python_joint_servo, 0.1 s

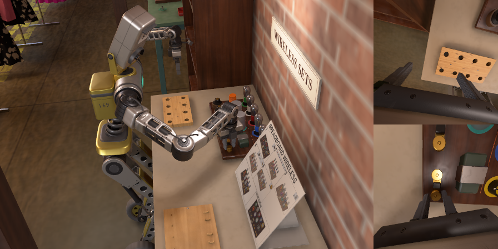R joints 66 44 -66 93 -104 94 118, 478 -210 62, 0 8 -100, 96 29 2, 30. L joints 107 93 -90 128 -80 103 -143, 290 370 192, 0 0 -100, 0 -100 0, 110. Torso joints 375. Base. Camera 241 -1636 1216, 3 82 -58, 99 -9 -7
right.servo_j([1.146, 0.763, -1.159, 1.620, -1.808, 1.634, 2.062])
right.gripper.move(0.030)
left.servo_j([1.868, 1.624, -1.577, 2.242, -1.399, 1.806, -2.502])
left.gripper.move(0.110)
torso.move(0.375)
base.move(0.000, 0.000, 0.000)

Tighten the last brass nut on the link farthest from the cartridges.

right.servo_j([1.164, 0.770, -1.187, 1.622, -1.794, 1.616, 1.576])
